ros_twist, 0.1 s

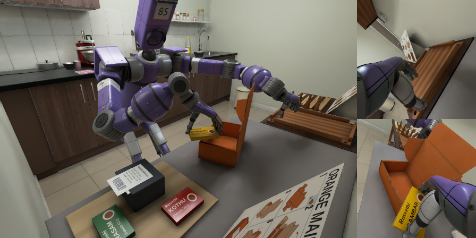R 524 -11 887, -1 -1 -100, 50 86 -2, 96, tips 15 -16 122, 21 106 124, 4 105 125, -12 105 122. L 638 481 871, -9 36 -93, -34 -89 -31, 63, tips 15 -8 124, 21 -86 126, 4 -86 125, -12 -86 122. Base. Camera 959 -481 1238, -71 56 -43, 62 78 0

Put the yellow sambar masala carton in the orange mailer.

right_twist: {linear: {x: -0.005, y: 0.150, z: -0.007}, angular: {x: -0.01, y: 0.01, z: 0.70}}
right_gripper: {position: 0.091}
right_thumb: {thumb_x: 0.000, thumb_y: 0.000, thumb_z: 0.000}
right_index: {index_x: 0.000, index_y: 0.000, index_z: 0.000}
right_middle: {middle_x: 0.000, middle_y: 0.000, middle_z: 0.000}
right_ring: {ring_x: 0.000, ring_y: 0.000, ring_z: 0.000}
left_twist: {linear: {x: 0.000, y: 0.000, z: 0.000}, angular: {x: 0.00, y: 0.00, z: 0.00}}
left_gripper: {position: 0.063}
left_thumb: {thumb_x: 0.000, thumb_y: 0.000, thumb_z: 0.000}
left_index: {index_x: 0.000, index_y: 0.000, index_z: 0.000}
left_middle: {middle_x: 0.000, middle_y: 0.000, middle_z: 0.000}
left_ring: {ring_x: 0.000, ring_y: 0.000, ring_z: 0.000}
cmd_vel: {linear: {x: 0.000, y: 0.000}, angular: {z: 0.00}}
